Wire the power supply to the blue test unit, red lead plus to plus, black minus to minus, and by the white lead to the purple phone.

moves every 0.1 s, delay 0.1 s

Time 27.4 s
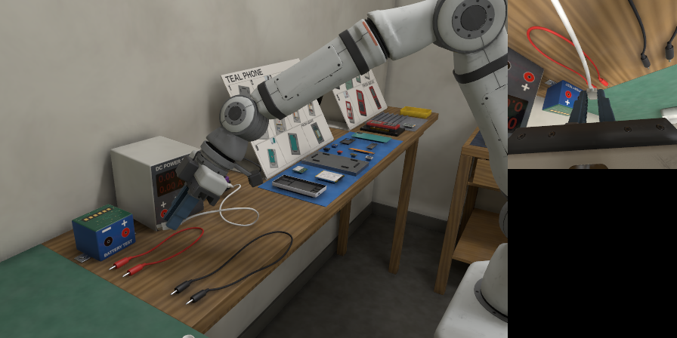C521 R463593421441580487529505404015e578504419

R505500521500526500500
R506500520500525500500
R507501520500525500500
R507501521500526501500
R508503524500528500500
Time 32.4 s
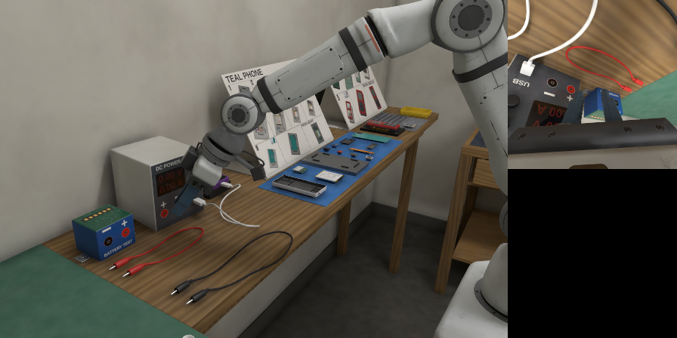C521 R463594434445583500507504400028e578504420

R479503471498468498500
R476505469498467498500
R472509470499472499500
R468514473499481499500
R470515479499490500500
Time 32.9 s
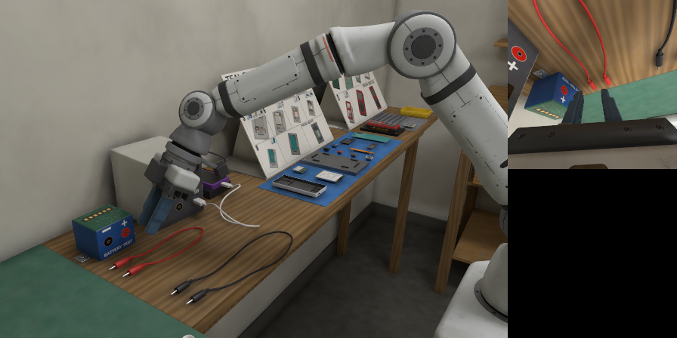C521 R450597418456585470558501418028e564514423

R476513488
R486507494
R494503498
hold
R500499501500500500500
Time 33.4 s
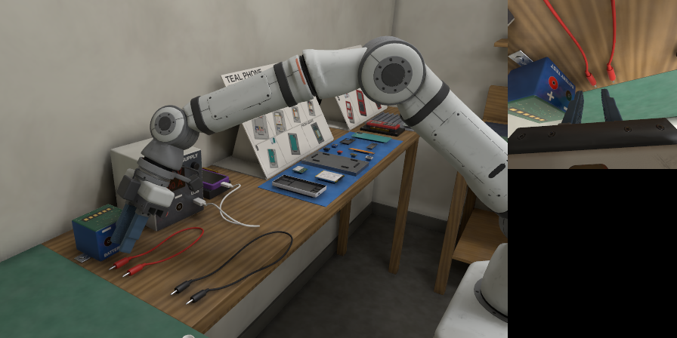C521 R441602413458585467562500422028e553524422

hold
hold
R500506500
R500513500
R500517500
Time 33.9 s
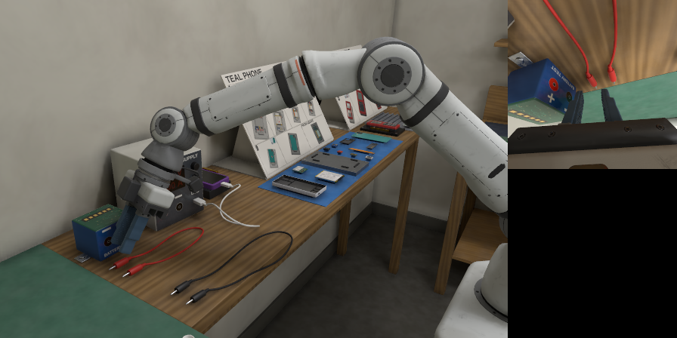C521 R441603413458585467562500422028e553525422

R501515500500499500500
R501511500
R500508500
hold
hold
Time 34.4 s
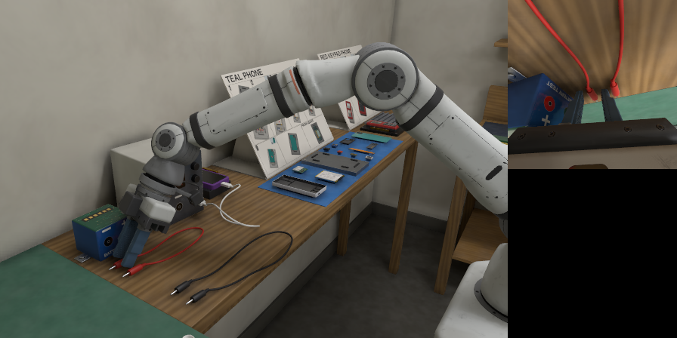C521 R441610413459585467563500422028e551527422

R500499500500500500472
hold
hold
hold
hold
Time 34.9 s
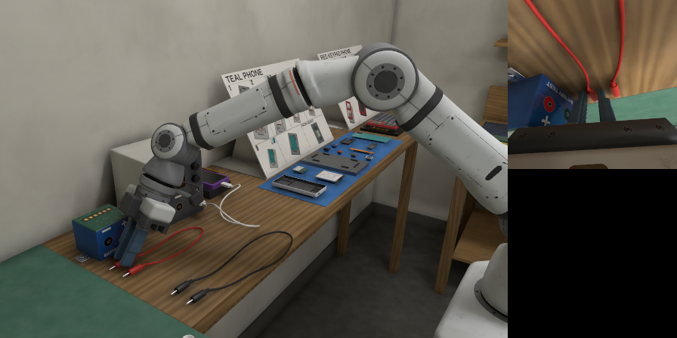C521 R441610413459585467563500422013e551527422

hold
R501498499
R501490499
R500481500
R500477500
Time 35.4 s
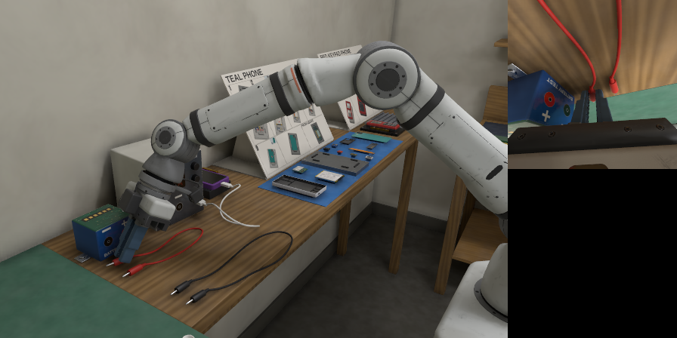C521 R441607413459585467563500422010e551526422

R500478500
R500486500
hold
hold
hold
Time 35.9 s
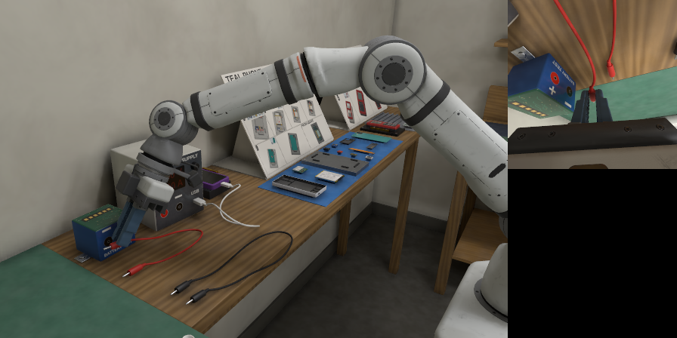C521 R441600413459585467563500422010e553524422

hold
R505496504500504500500
R510492508500509500500
R513489512500518500500
R514490514500526500500
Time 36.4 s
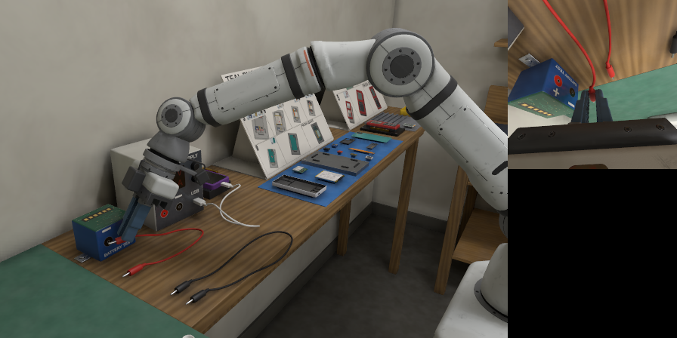C521 R443598415457585469558500418010e556521422

R513493514500530500500
R512495515500531500500
R510498514500532500500
R511499514500532500500
R511501514500531499500
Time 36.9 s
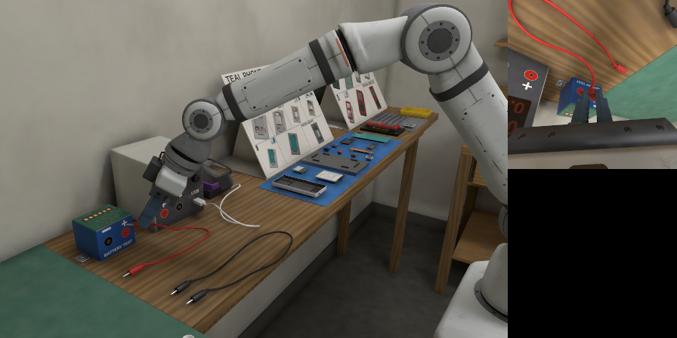C521 R450595424447585499502500400010e566512418

R512503515499531499500
R513505516499532500500
R514506517500532500500
R515510519500529500500
R516513522500525500500
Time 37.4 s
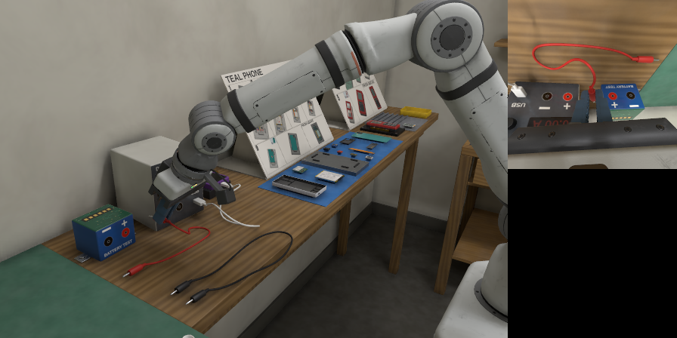C521 R457597432455585528447500415010e568510414

R515513520500515500500
R510511515500506499500
R505506509
hold
hold
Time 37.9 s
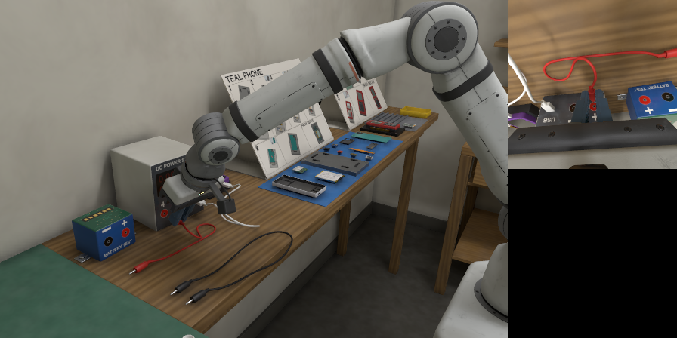C521 R462603440462585536432500427010e567511415

hold
hold
R498499502
R495498505
R494499507
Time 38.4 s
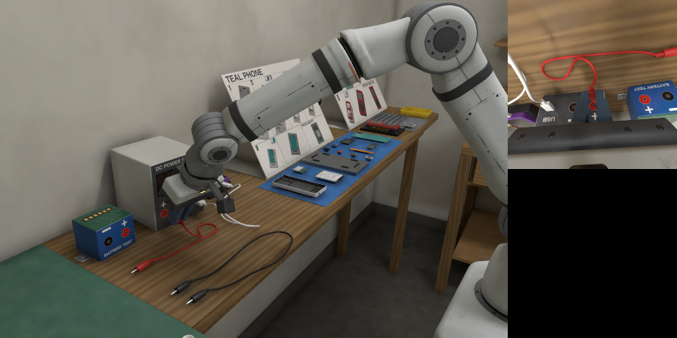C521 R462603440462585536432500427010e567511416

R493499507
R492499508
R491500509
R490500509
R492500508
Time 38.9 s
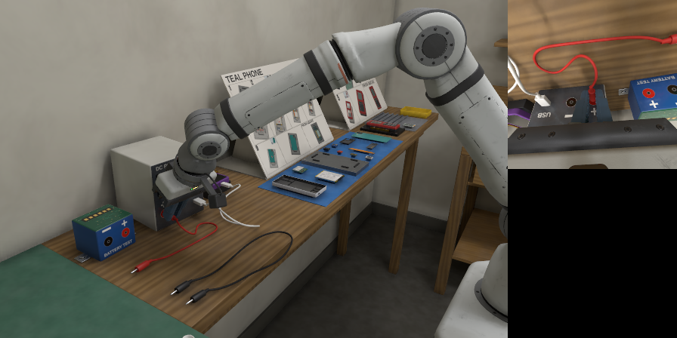C521 R458602444463586535432500427010e564513417

R493500507
R496500504
R498500502
R501500500
hold
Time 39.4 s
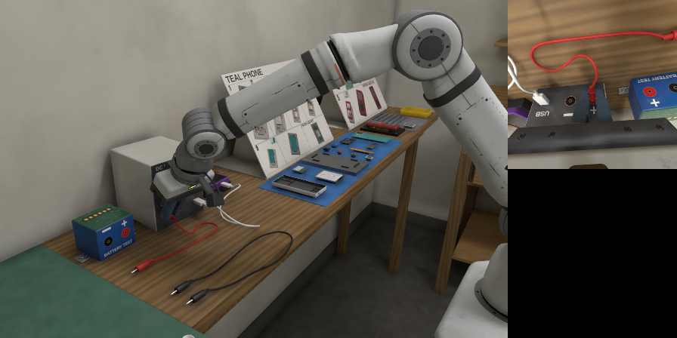C521 R457602445462586535432500427010e563514418

hold
R501500500500500500514
hold
hold
hold
